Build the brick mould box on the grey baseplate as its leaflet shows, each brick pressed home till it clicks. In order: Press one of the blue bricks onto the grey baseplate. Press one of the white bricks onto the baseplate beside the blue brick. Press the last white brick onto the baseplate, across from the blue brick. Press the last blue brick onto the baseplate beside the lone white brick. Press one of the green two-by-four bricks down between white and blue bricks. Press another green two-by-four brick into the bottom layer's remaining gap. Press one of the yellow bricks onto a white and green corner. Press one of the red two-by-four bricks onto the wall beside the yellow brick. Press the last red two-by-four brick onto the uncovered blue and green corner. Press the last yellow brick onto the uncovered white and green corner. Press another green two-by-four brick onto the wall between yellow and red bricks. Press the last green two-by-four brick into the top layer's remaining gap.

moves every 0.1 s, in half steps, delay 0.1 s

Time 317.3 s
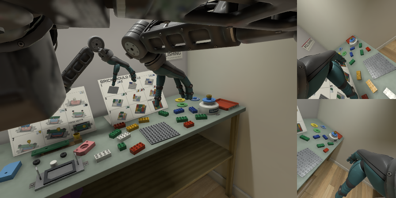C518 R516545375500600500587500550096t515488623i521606624m504606625r487607622e553492293 L465541451499600500413499450096t515512623i521394624m504394625r487393622e376546414

hold
R500496500 L500496500
R500484500e500484500 L500484500e500484500
R500466500e500466500 L500466500e500466500
R500452500e500454500 L500452500e501454502
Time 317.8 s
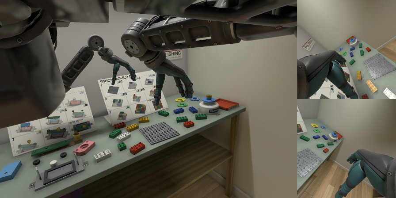C518 R516542375500600500587500550096t515488623i521606624m504606625r487607622e553491293 L465539451499600500413499450096t515512623i521394624m504394625r487393622e377546415

R500448500e500452500 L500448500e502454506
R500450500e500454500 L500450500e502456506
R500456500e500458500 L500456500e501458502
R500458500e500458500 L500458500e500458500
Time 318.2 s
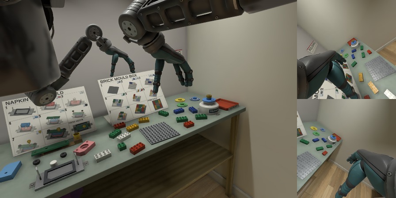C518 R516532375500600500587500550096t515488623i521606624m504606625r487607622e553481293 L465528451499600500413500450096t515512623i521394624m504394625r487393622e377536416

R500458500e500458500 L500458500e500458500
R501458502e500458500 L500458500e500458500
R500460500e500460500 L500460500e499458498
R500468500e500462500 L500468500e496460491
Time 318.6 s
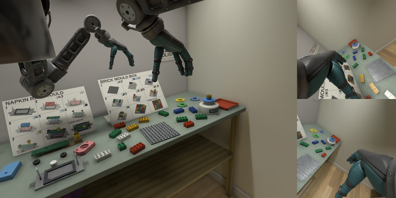C518 R516523375500600500587500550096t515488623i521606624m504606625r487607622e553472293 L465519451499600500413499450096t515512623i521394624m504394625r487393622e377527416

R500484500e500474500 L500484500e495472489
hold
hold
hold
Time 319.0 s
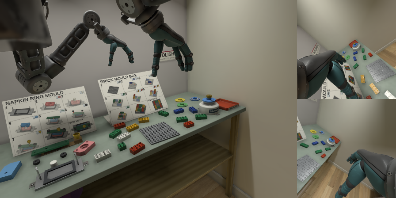C518 R516520375500600500587500550096t515488623i521606624m504606625r487607622e553467293 L465517451499600500413499450096t515512623i521394624m504394625r487393622e376521414

hold
hold
B506500500
B518500500
B534500500
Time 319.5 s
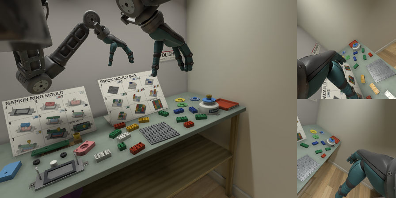C518 R516520375500600500587500550096t515488623i521606624m504606625r487607622e554467293 L465516451499600500413499450096t515512623i521394624m504394625r487393622e377522415

B548500500
B556500500
B557500500
B553500500
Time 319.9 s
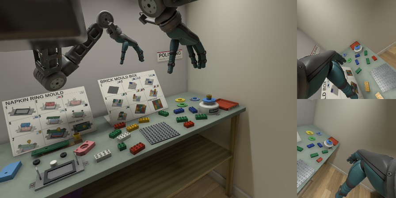C518 R532520384500600500587500550096t515488623i521606624m504606625r487607622e569467302 L480516460500600500413500450096t515512623i521394624m504394625r487393622e392522423

B543500500
B529500500
B512500500
hold
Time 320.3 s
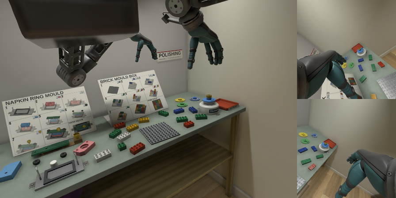C518 R549520394500600500587500550096t515488623i521606624m504606625r487607622e585467312 L497516469500600500413500450096t515512623i521394624m504394625r487393622e408521433

hold
hold
hold
hold
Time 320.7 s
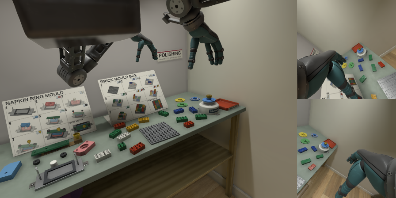C518 R548520394500600500587500550096t515488623i521606624m504606625r487607622e585467312 L497516469499600500413499450096t515512623i521394624m504394625r487393622e408521433

hold
Lr500502500
Li501500500m501500500r500520501
Li502500500r501552487
Lm502500500r502563458
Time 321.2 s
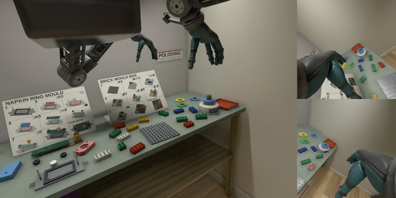C518 R549520394500600500587500550096t515488623i521606624m504606625r487607622e585467312 L497516469499600500413499450096t515512623i522394624m504394625r487405623e409521433

Li502500500r502543447
Lr502515460
Lr501502485
Lr500500494
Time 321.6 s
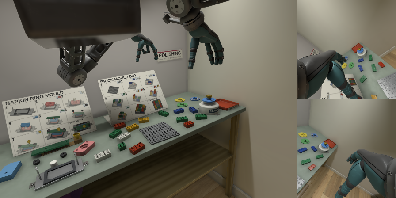C518 R549520394500600500587500550096t515488623i521606624m504606625r487607622e585467312 L497516469499600500413499450096t515512623i524395624m506394625r490460570e409521433

R502500499 L503504500500498500500t500495501i500507501m500506500r500500497
R503500493 L519522506500490500500t500488501i500508501m500512500
R507500485 L540544511500480500500t500492501i500507501m500512500
R516500474 L558560516500470500500t500494500i500505500m500505500
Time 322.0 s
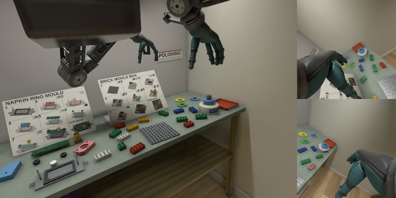C518 R549520393500600500587500550096t515488623i521606624m504606625r487607622e585467311 L499519470499600500416499446087t515504624i524402625m506402625r490460566e409522433

R523500464 L567570519500466500500t500496500i500502500m500501500
R528500453 L571574521499464498500t500488501i500506501m500504500r500500498
R532500445 L572576523499464498500t500496501i500501500m500503500r500500499
R535500441e506488422 L574576521502462499500t500501500i500501500m500501500
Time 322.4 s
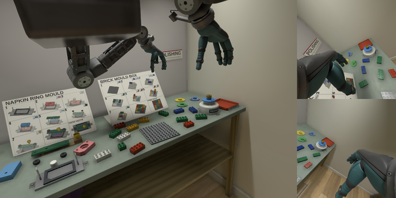C518 R554520385500600500587500550096t515488623i521606624m504606625r487607622e587467302 L513534474499600499431499427074t515496625i524407626m506407625r490460565e417525434

R535500439e503486417 L574576521502462499500r500500501
R535500441e498486418 L574576521500462500500
R533502443 L574576521500464500500
R530500449 L574574521502464499500t500501500
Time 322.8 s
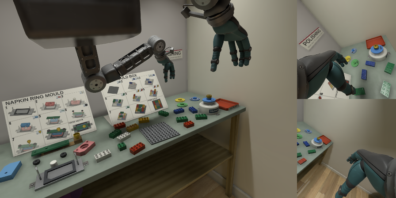C518 R561520372500600500587500550096t515488623i521606624m504606625r487607622e588464285 L529550478499600499453499412077t515499625i524407626m506407625r490460566e432530432

R525500456 L571576521502464499500
R518500470 L571578521500462500500
R513500481 L571578521500462500500
R506500491 L570578519500464500500e590488495
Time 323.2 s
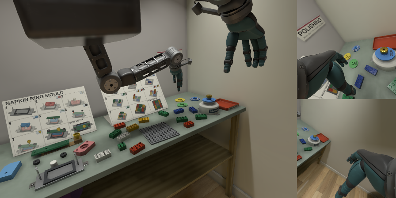C518 R566520364500600500587500550096t515488623i521606624m504606625r487607622e586463272 L544566482499600500478499402078t515500625i524407626m506407625r490460566e451533428

L567580519499464498500e587474512
L564580518499464498500e586462528
L560576516500466500500e588454531
L545570515500470500500e585456516
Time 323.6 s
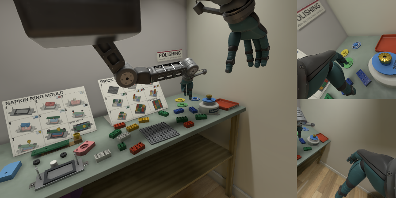C518 R566520363500600500587500550096t515488623i521606624m504606625r487607622e585463270 L558582486500600499503499400078t515500625i524407626m506407625r490460566e470528430

L532564511500474500500e579458498
L520554503500482500500e563466492
L508542501500488500500
L498526501
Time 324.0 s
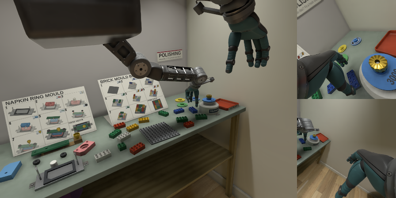C518 R566520363500600500587500550096t515488623i521606624m504606625r487607622e585463270 L565594488500600500519500402078t515500625i524407626m506407625r490460566e487519432

hold
hold
hold
L496510498500502500500
L494522495t500496500i500503500m500505500
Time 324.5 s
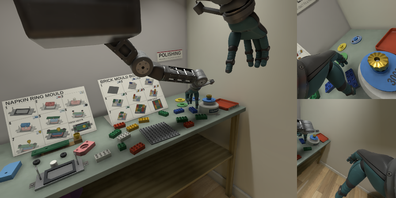C518 R566520363500600500587500550096t515488623i521606624m504606625r487607622e585463270 L564596488500600500520500402078t515500625i524407626m506407625r490460566e489517431

L495528496500502500500
L500524497t500496500i500503500m500505500
L502516499t500496500i500503500m500505500
L500510500t500496500i500504500m500505500
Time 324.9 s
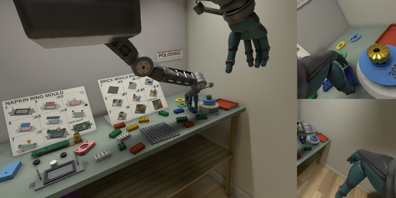C518 R566520363500600500587500550096t515488623i521606624m504606625r487607622e585463270 L564601488500600500519500402071t515496625i524409626m506412625r490460566e490517431

L500508500t500496500m500505500
Lt500496500i500504500m500505500
L500502500t500501500i500504500m501500500
Li500504500
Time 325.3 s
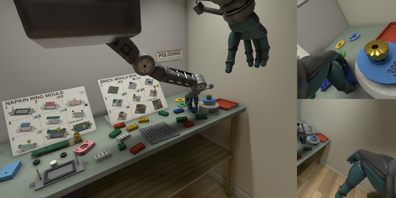C518 R566520363500600500587500550096t515488623i521606624m504606625r487607622e585463270 L564603487500600500519500402063t515493625i524414626m506417625r490460566e492516430

Li500504500
Li500504500
L500496500i500500499
L497474500500504500500t500493500i500502500m499503500r500500499
L492454496500508500500t501486500i499504500m499507499r500500497
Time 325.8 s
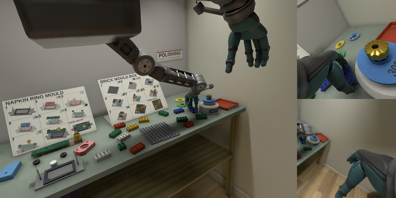C518 R566520363500600500587500550096t515488623i521606624m504606625r487607622e585463270 L564602488500600500519500402063t515495624i524418626m507416625r490460566e491516430

L471456484500518500500t501481499i499508500m499509499
L451470469500528500500t501483499i499509499m500508498r500500497
L433484457500534500500t501483498i500511499m500510498r500500497
L427490451502538499500e370538503
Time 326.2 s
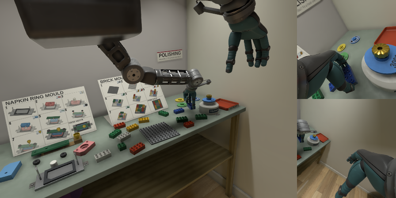C518 R566520364500600500587500550096t515488623i521606624m504606625r487607622e585463270 L559594484500600500507500400059t515492625i523418626m506418625r490460563e475526431

L425496450502540499500r500500497
L424498448500540500500t500482499i499509499r500499497
L426500447498540501500
L424500448500540500500
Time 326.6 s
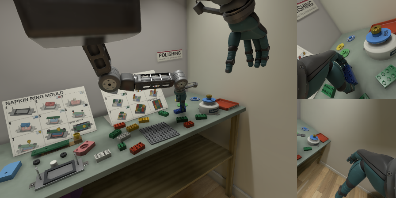C518 R566520363500600500587500550096t515488623i521606624m504606625r487607622e585463270 L543593474500600500480500402059t515492624i524419625m506419625r490460559e448532431

L424500451500540500500m500508498r500499498e388478518
L424500448500538500500e394468523
L427500449500538500500
L426500447500540500500m500508499r500499499
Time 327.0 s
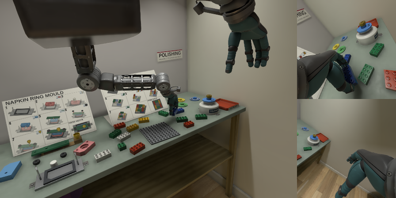C518 R566520363500600500587500550096t515488623i521606624m504606625r487607622e585463270 L527593463500600501453501412059t515492624i524419625m506419625r490458557e425528434

L424500448498540501500
L425500450498538501500
L425500450500538500500e429432531
L425500450500540500500e438426534
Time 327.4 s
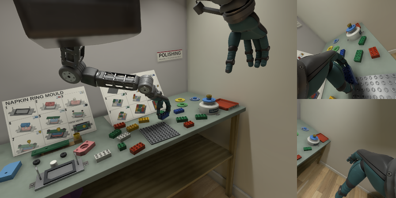C518 R566520364500600500587500550096t515488623i521606624m504606625r487607622e585463270 L511593452500600500430500429059t514492624i524419625m507418625r490457556e406517438

L429502452500538500500e449428531
L436506454500534500500
L450512464498526501500
L466520480498518501500
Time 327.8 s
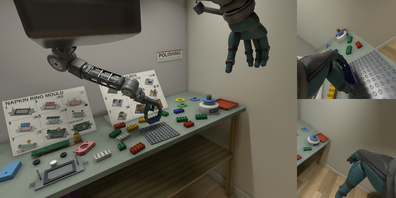C518 R566520363500600500587500550096t515488623i521606624m504606625r487607622e585463270 L496594441500600501413500450059t514492624i524419625m507418625r490457556e395503444

L484518492500510500500
L495510496
L499504498
hold
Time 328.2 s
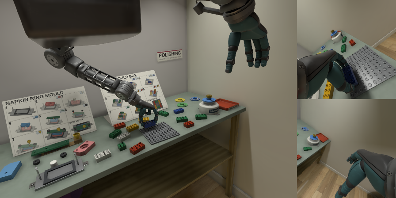C518 R566520363500600500587500550096t515488623i521606624m504606625r487607622e585463270 L491597438500600500409500458059t514492624i524419625m507418625r490457556e393500445

L500500500t502482498
L500504497
L498512494
L498518494
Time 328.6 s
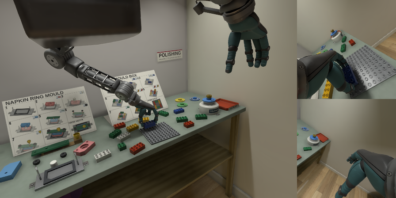C518 R566520364500600500587500550096t515488623i521606624m504606625r487607622e585463270 L491597438500600500409500458059t515492624i524419625m507418625r490457556e393500444

L499516498
L500514500
L500510500
L500508500
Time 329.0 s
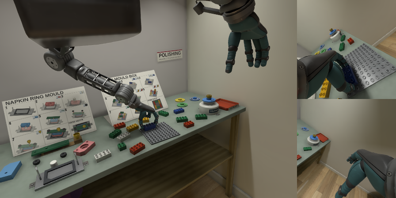C518 R566520364500600500587500550096t515488623i521606624m504606625r487607622e585463270 L491601437500600500409500458059t515492624i524419625m507418625r490457556e393503442

hold
hold
hold
L497510500t502473496i499513498m499513497
L494516499t503466494i498517497m499516496
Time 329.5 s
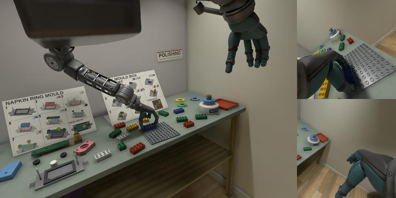C518 R566520363500600500587500550096t515488623i521606624m504606625r487607622e585463270 L491601437500600500409500458059t515492624i524419625m507419625r490457556e394503442

L492524499t503464494i498518498m499517496
L490530500t503464493
Lm500517496
L489522498
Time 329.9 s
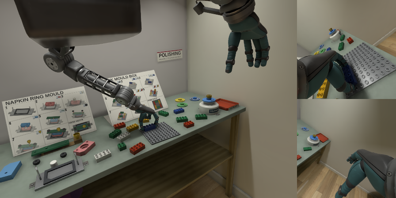C518 R566520364500600500587500550096t515488623i521606624m504606625r487607622e585463270 L491603437501600500409501458058t515492624i523420625m506420624r490457556e393504441

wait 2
L494510499t502472497i499513499m499513498
L497500500t500491500i500505500m500504500
L500498500t500501500i500499500m500499500
L500496500t500503500i500497500m500497500
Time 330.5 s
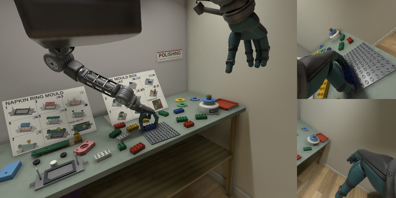C518 R566520364500600500587500550096t515488623i521606624m504606625r487607622e585463270 L491602437500600500409500458058t515492624i524419626m506419625r490457556e393504441

L500490500t500504500i500495500m500495500
L500480500t500506500i500490500m500491500r500502504
L498466501t500503500i500493500m500493500r500501505
L497456500t500501500r500501505e495466528
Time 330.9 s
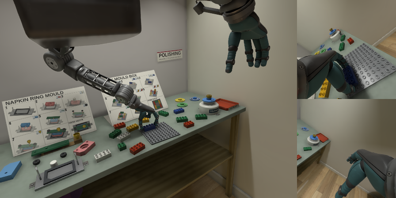C518 R566520363500600500587500550096t515488623i521606624m504606625r487607622e585463270 L491600438500600500409500458069t515497624i524414626m507414625r490458557e393503442

L496468501t500498500r500501506e498474521
Lr500501505
hold
hold
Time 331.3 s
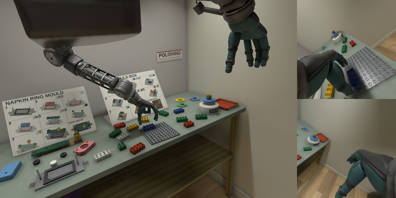C518 R566520364500600500587500550096t515488623i521606624m504606625r487607622e585463270 L490594438500600500409500458073t515498624i524409626m507409625r490460564e392498446

Lr500500501
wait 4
Lt505497501i500497499
Lt532479500i501486497m500489501r500501506
Lt553454487i502467488m499469498r498492533
